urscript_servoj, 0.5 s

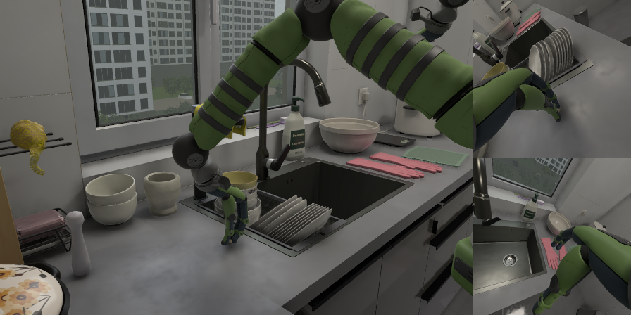R joints -43 32 -1 89 -50 52 65, 602 97 367, 0 0 -100, 100 0 0, 118, tips 15 -28 141, 23 110 144, 6 110 144. L joints 27 41 -47 97 56 66 -152, 389 646 23, -5 5 -100, -61 79 7, 6, tips 15 -29 146, 23 -51 144, 6 -50 144. Torso joints 502. Camera -430 725 474, 95 -11 -29, -12 -99 0
servoj([-0.7446, 0.5656, -0.0099, 1.5528, -0.8721, 0.9082, 1.1386]) # right
rq_move(0) # right
set_thumb([0.015, -0.028, 0.141]) # right
set_index([0.023, 0.110, 0.144]) # right
set_middle([0.006, 0.110, 0.144]) # right
servoj([0.4656, 0.7093, -0.8237, 1.6870, 0.9804, 1.1462, -2.6522]) # left
rq_move(242) # left
set_thumb([0.015, -0.029, 0.146]) # left
set_index([0.023, -0.051, 0.144]) # left
set_middle([0.006, -0.050, 0.144]) # left
set_torso([0.502])

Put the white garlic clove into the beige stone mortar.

servoj([-0.7445, 0.5654, -0.0096, 1.5519, -0.8716, 0.9090, 1.1377]) # right
servoj([0.3848, 0.5801, -0.8968, 1.6310, 0.9867, 1.2004, -2.3870]) # left
rq_move(255) # left
set_thumb([0.016, -0.035, 0.146]) # left
set_index([0.022, -0.047, 0.142]) # left
set_middle([0.006, -0.047, 0.143]) # left
